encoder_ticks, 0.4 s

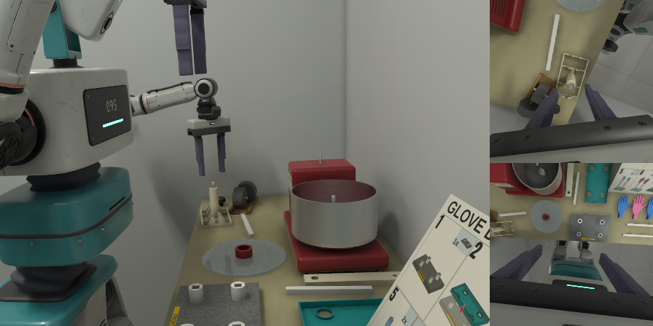R joints 153 0 -103 74 -27 98 -109, 300 56 1285, 0 0 -100, 0 -100 0, 128. L joints 109 116 -98 119 87 -102 -51, 235 532 968, 0 0 -100, -81 -59 0, 60. Torso joints 384. Base. Camera 475 -790 1281, -10 97 -22, 99 9 -5
3784,2045,878,2886,1741,3168,811,128,3289,3366,927,3399,3038,893,1469,60,384,0,0,2048

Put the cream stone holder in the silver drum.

3784,2045,878,2886,1741,3167,811,128,3269,3371,921,3401,3032,920,1466,60,385,0,0,2048
